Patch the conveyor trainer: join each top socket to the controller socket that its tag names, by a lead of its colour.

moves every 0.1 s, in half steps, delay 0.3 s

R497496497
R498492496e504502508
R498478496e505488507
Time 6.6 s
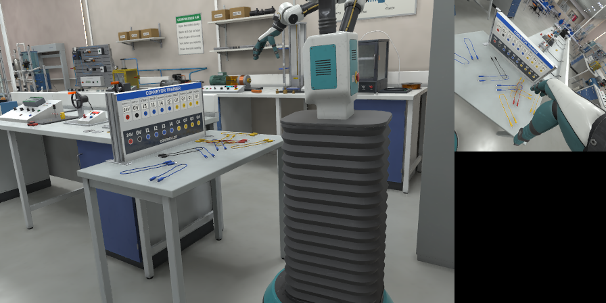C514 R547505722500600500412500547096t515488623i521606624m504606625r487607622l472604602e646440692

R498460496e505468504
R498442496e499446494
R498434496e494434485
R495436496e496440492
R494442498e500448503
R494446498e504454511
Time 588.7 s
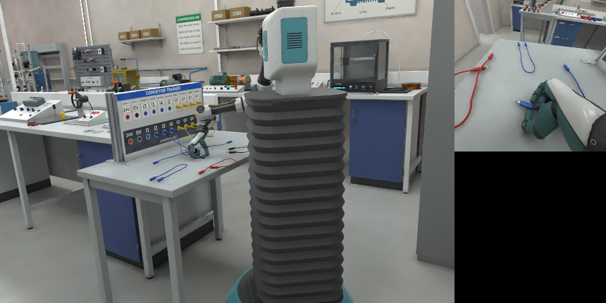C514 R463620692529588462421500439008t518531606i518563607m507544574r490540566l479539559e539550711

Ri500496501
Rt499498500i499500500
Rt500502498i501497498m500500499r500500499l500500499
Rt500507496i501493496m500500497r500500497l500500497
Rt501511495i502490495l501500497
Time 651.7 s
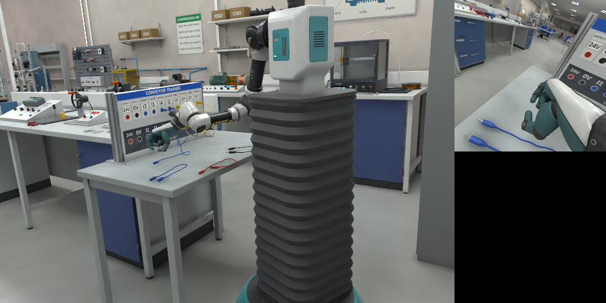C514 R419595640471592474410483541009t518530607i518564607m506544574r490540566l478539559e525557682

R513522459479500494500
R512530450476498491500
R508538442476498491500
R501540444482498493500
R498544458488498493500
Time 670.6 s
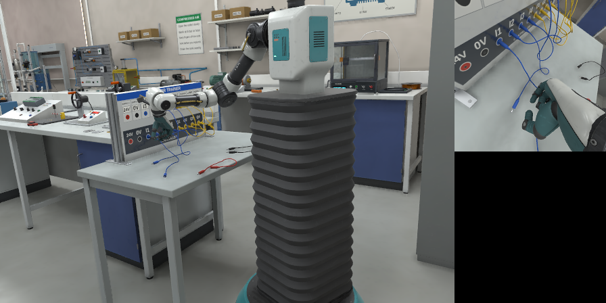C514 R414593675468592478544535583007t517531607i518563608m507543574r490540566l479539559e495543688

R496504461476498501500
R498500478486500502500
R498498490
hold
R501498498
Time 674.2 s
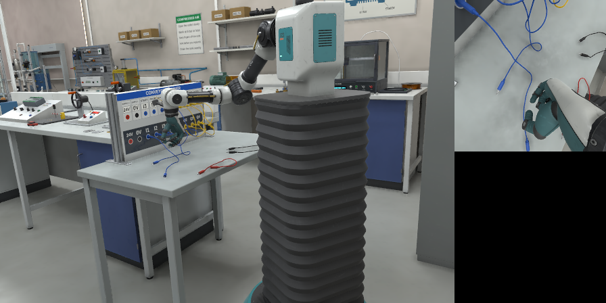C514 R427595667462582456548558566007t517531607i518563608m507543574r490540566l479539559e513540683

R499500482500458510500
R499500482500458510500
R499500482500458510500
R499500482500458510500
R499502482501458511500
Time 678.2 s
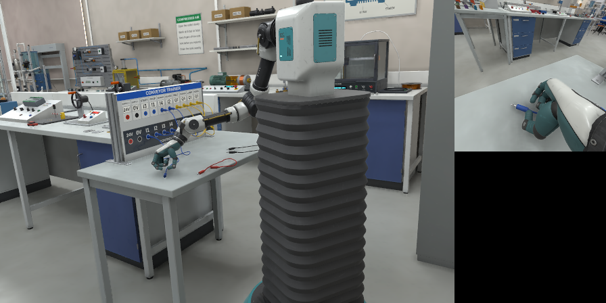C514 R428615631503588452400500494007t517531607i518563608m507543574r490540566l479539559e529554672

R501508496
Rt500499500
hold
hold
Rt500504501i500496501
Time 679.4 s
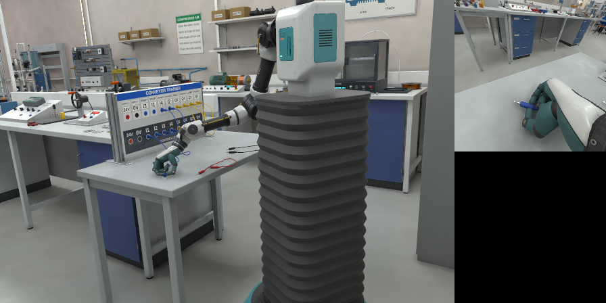C514 R428620629503588452400500494002t518534606i519559608m507543574r490540566l479539559e528556667

Rt501511495m500500497l501500497
R504502498t501511495i502489495m500500497r500500497l501501497
Rt501511495m500500497r500500497l501500498
Rm500500497r500500497l500500498
Rm500500497r500500497l500500498
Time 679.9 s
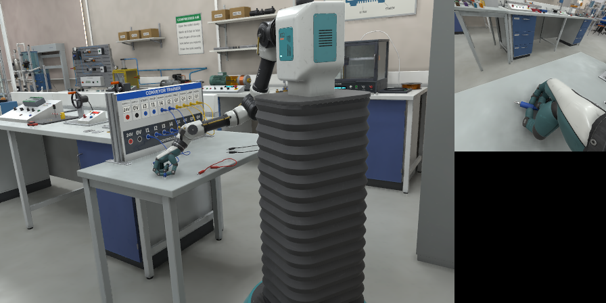C514 R428620629503588452400500494000t518535605i519557607m507543571r490540564l479539557e528556667

hold
Ri499488493m500500497r500501497l500501498
hold
hold
Rt501512494m500501498r500501498l500501499
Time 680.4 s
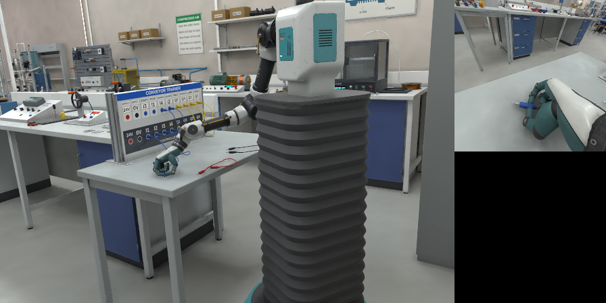C514 R428620629503588452400500494000t518535605i522557608m507543567r490540560l479540554e528556667

R503502500
R503498500
R503494500i495489493m500501499r499502499l500501499
R503484503
R502472504t502511495i495490495
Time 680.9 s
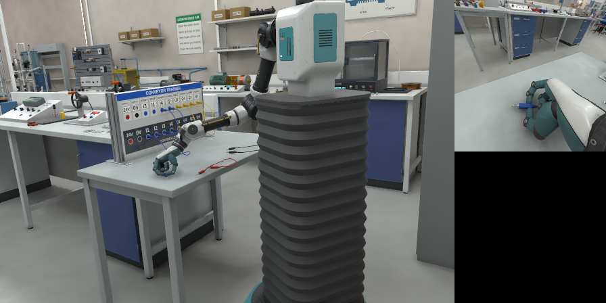C514 R428620628503588452400500494000t517535605i526556608m507544564r490541557l478541552e528556667

R499454507500502500500t502507497i494494497
R497440510497506497500t503505498i496495497
R498420519497512495500i499494497
R499402527496520492500t502506497
R504396534499528489500t501507497i501493496
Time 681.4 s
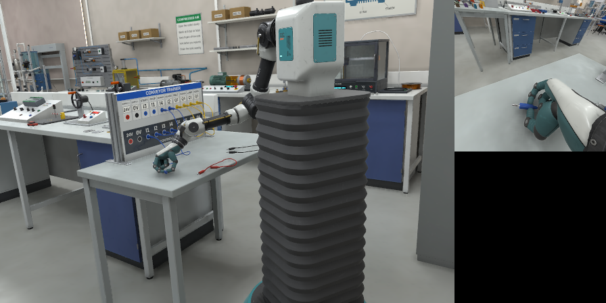C514 R428616630503588452400500494000t516535606i521556608m507545563r490543556l478542551e529555670

R505406538500536487500t501508496i501492495
R505426538500540487500t502509496i502491495
R505448538497540487500t502511495i502490494
R507468536497540487500t502512494i502489493
R510482536496540489500t502510495i502490494
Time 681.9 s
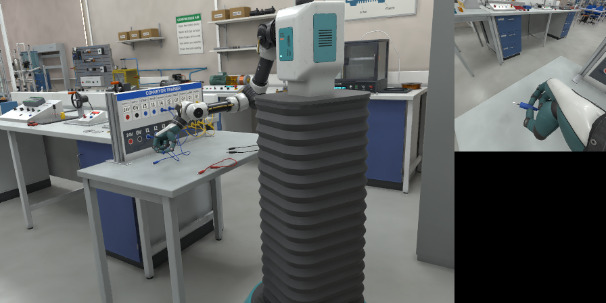C514 R428595637500587450401507512001t516535606i519556608m507545563r490543556l478542551e529545685

R510490536496542489500t501506497i500494496
R510492536495542491500t502506497i497495497
R508494538496542492500
R508496538497542495500
R505496538498542496500
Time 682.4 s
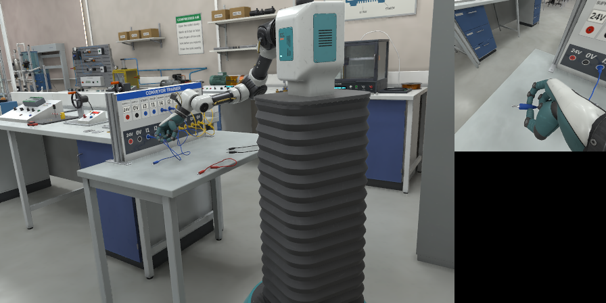C514 R430587646491586450412516544000t515535606i523555608m507545563r490543556l478542551e530536694

R507498539498544499500
R507496539500544500500
R509496540500542500500
R509492543503542500500
R508490548504542501500
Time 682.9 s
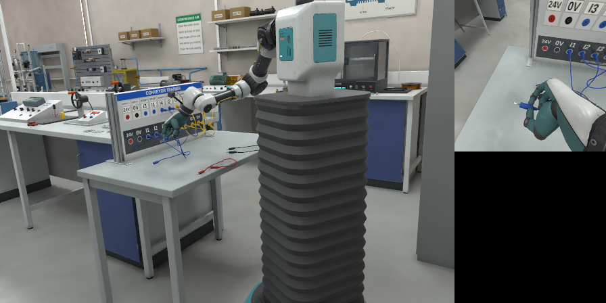C514 R431587656478585453432521571001t516535606i520556608m507545563r490543556l478542551e531532698

R508488548506542502500
R508486550507542503500
R507480552510542503500
R506476553513540503500
R503472557513540503500
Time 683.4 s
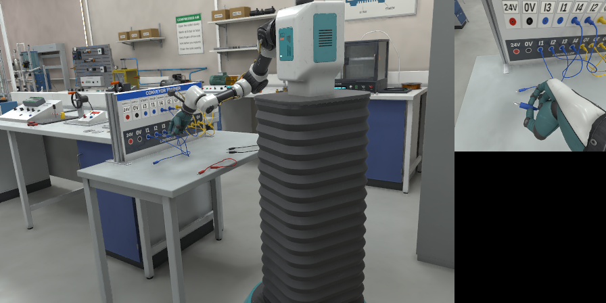C514 R432586667462586465461519590001t516535606i520556608m507545563r490543556l478542551e531530699

R504470559513540503500t501507497i500493496
R501468562513542503500t501506497i500494496
R500468564514542501500
R496466566513542500500
R493466569511542499500
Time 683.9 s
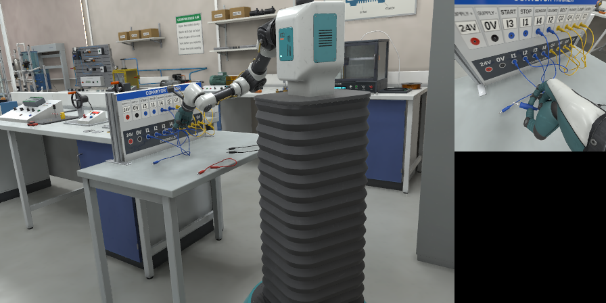C514 R433581680452586485489511599001t516535606i519556608m507545563r490543556l478542551e529528700

R488466572508542499500
R484466577505542497500
R477468576497540495500
R470472576488536493500
R462480567478530495500
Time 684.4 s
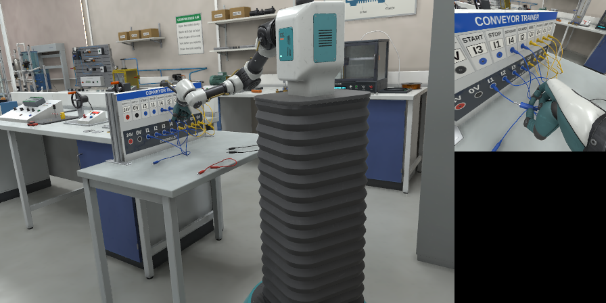C514 R432573699451586512526501596001t516535606i518556608m507545563r490543556l478542551e523527699

R456488557470522499500
R457492550469516501500t501507497i502492496
R467492550473512504500t501508496i502491495
R479494542483510505500t501509495i502490494
R493494525t501511495i501489493
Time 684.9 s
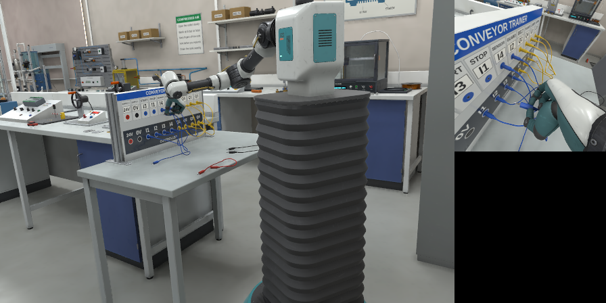C514 R424569716459590514552511585001t516535606i518556608m507545563r490543556l478542551e511523696

Rt501509496i501490494
Rt500505498i501493496
hold
hold
hold
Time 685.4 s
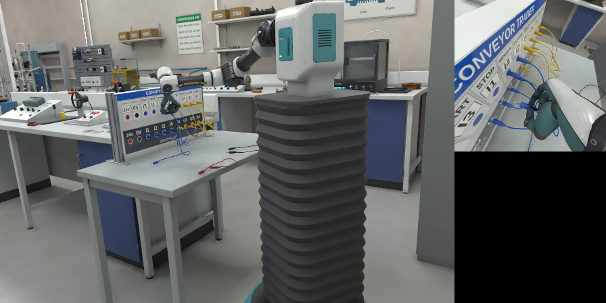C514 R419568724458590505557523579000t516535606i518556608m507545563r490543556l478542551e506521695

hold
hold
hold
hold
hold
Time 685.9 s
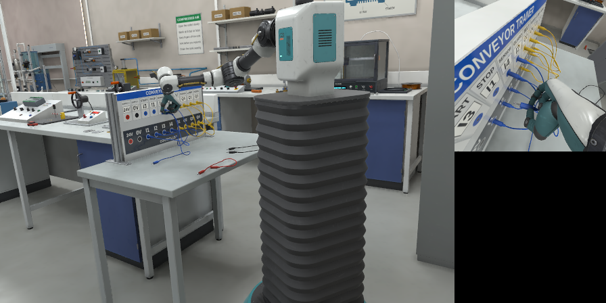C514 R419568724457590505557522579001t516535606i518556608m507545563r490543556l478542551e506521695

R491490511500504503500
R481488523502508504500
R473488527
R472494521t501506497
R476496517
R482496513t500505498
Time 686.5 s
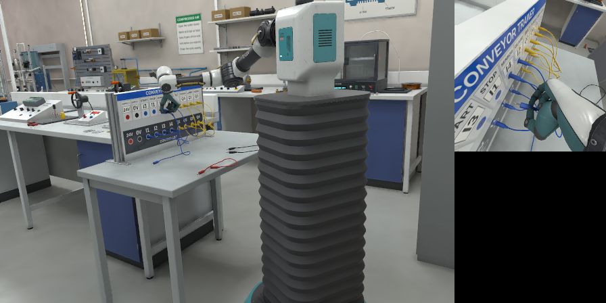C514 R417567727456590506558523578001t516535606i518556608m507545563r490543556l478542551e504522692

R491496508
hold
hold
hold
hold
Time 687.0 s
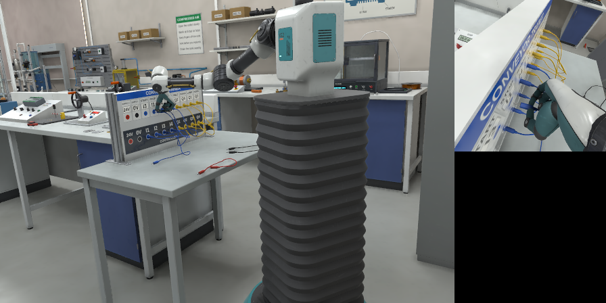C514 R411567731456590507559523577001t515535606i518556608m507545563r490543556l478542551e495524684

hold
R505494497
hold
hold
R504494498500502500500
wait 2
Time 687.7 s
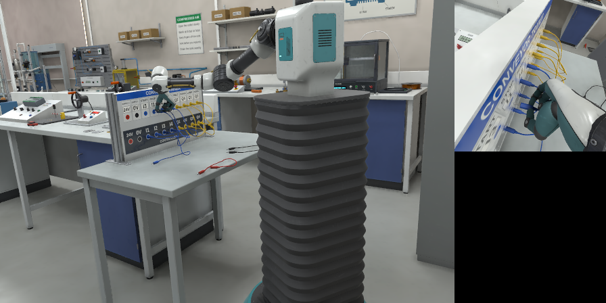C514 R411567731456590507559523577001t515535606i518556608m507545563r490543556l478542551e496524684

R502500501
R500500503
R500500503
R499498502
R497498503
